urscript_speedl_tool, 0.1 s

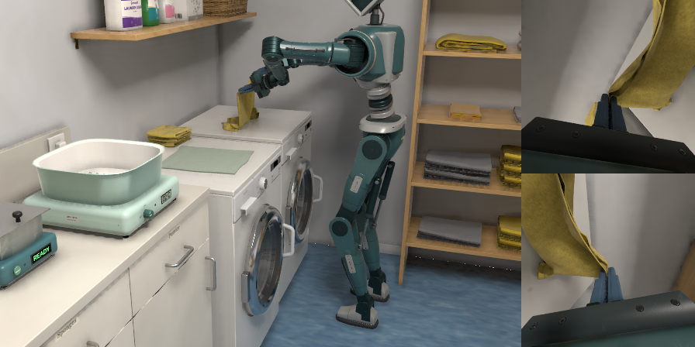R -23 460 2841, -86 37 35, -43 -90 -10, 2. L -86 507 2652, -87 36 35, 42 90 12, 3. Base. Camera 703, 0 32 95, 100 0 0

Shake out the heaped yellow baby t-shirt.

speedl(in_tool([0.005, -0.098, -0.021, 0.06, 0.05, 0.20]), a=5) # right
rq_move(255) # right
speedl(in_tool([-0.004, 0.070, -0.034, -0.09, -0.08, 0.14]), a=5) # left
rq_move(255) # left
set_base([0.000, 0.000, 0.00])
